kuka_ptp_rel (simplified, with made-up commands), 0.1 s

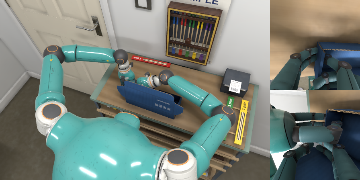R joints 73 37 -65 97 114 -46 134, 381 124 938, -26 82 -51, 2 -53 -85, 3, tips 0 -12 145, 12 7 145, -12 10 146. L joints 87 58 -80 107 -86 73 -24, 429 128 884, -7 -14 -99, 1 -99 14, 0, tips 0 18 143, 12 1 145, -12 0 144. Torso joints 471. Base. Camera -128 -234 1855, 48 29 -83, 39 -92 -9

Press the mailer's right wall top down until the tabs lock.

R: PTP_REL {A1 -0.39, A2 0.08, A3 -0.07, A4 0.07, A5 -0.11, A6 0.09, A7 -0.31}
R: GRIP(5.4)
L: GRIP(0.0)
